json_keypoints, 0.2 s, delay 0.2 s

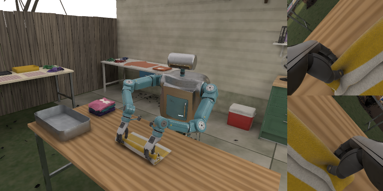R 633 -117 835, -17 -1 -99, 98 4 -17, 15, tips 16 34 123, 21 63 124, 4 64 124. L 638 123 835, -17 0 -99, -99 3 17, 16, tips 16 -33 123, 21 -63 125, 4 -64 125. Base. Camera 1403 690 1576, -72 -60 -34, -64 76 2
{"right": {"points": [654.0, -115.6, 953.5, 616.4, -117.5, 838.2, 650.5, -116.0, 832.3], "thumb": [16.3, 33.6, 122.9], "index": [20.6, 62.6, 124.2], "middle": [3.9, 63.9, 124.3]}, "left": {"points": [658.1, 122.3, 953.1, 620.4, 123.3, 837.8, 655.8, 122.4, 831.8], "thumb": [16.0, -32.8, 123.2], "index": [21.2, -63.0, 124.6], "middle": [3.9, -64.5, 125.1]}, "base": [0.0, 0.0, 0.000]}

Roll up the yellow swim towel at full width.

{"right": {"points": [649.9, -116.0, 953.0, 620.9, -117.3, 836.1, 641.1, -116.5, 832.8], "thumb": [16.1, 42.8, 119.9], "index": [21.0, 56.8, 122.5], "middle": [4.0, 61.8, 123.6]}, "left": {"points": [654.7, 122.3, 952.3, 625.9, 123.4, 835.4, 646.3, 122.9, 832.1], "thumb": [15.9, -42.7, 120.1], "index": [20.3, -55.1, 122.5], "middle": [3.9, -59.4, 123.0]}, "base": [-0.1, 0.0, 0.000]}
